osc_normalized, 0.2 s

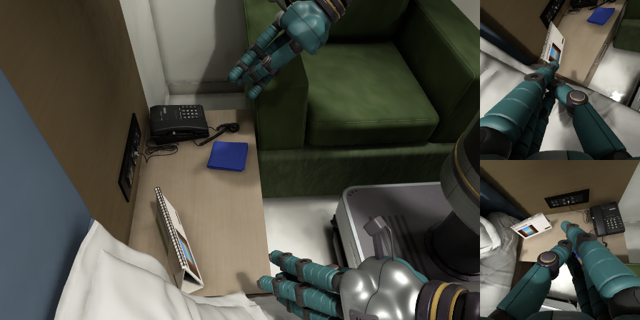R 642 -283 335, 73 25 -64, 7 -95 -29, 0, tips 0 32 228, 37 14 249, 0 52 253, -37 14 249. L 596 215 269, 60 -50 -63, -79 -48 -37, 0, tips 0 -25 229, 37 -14 249, 0 -48 253, -37 -14 249. Camera 708 462 893, -3 -65 -76, -100 5 -1

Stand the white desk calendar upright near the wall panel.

[0.131, 0.102, -0.081, -0.020, -0.019, 0.079, 1.00, 0.000, 0.019, -0.033, 0.000, 0.000, 0.000, 0.000, 0.000, 0.000, 0.000, 0.000, 0.000, 0.080, -0.065, 0.021, -0.040, -0.013, 0.212, 1.00, 0.000, 0.002, 0.013, 0.000, 0.000, 0.000, 0.000, 0.002, 0.000, 0.000, 0.000, 0.000]
